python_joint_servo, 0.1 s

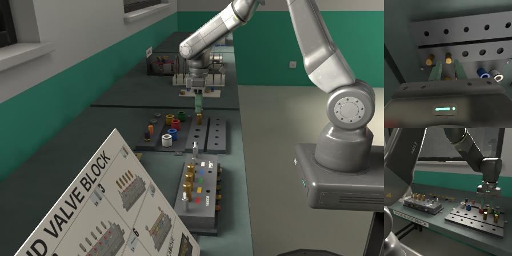R joints 22 39 86 0 54 -22, 499 -247 902, 1 0 -100, 1 100 0, 31. Torso joints 432. Base. Camera 413 902 1316, 9 -91 -40, -100 -9 -1
arm.servo_j([0.385, 0.688, 1.506, 0.004, 0.941, -0.377])
arm.gripper.move(0.031)
torso.move(0.432)
base.move(0.000, 0.000, 0.000)

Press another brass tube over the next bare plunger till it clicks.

arm.servo_j([0.382, 0.687, 1.507, 0.004, 0.941, -0.374])
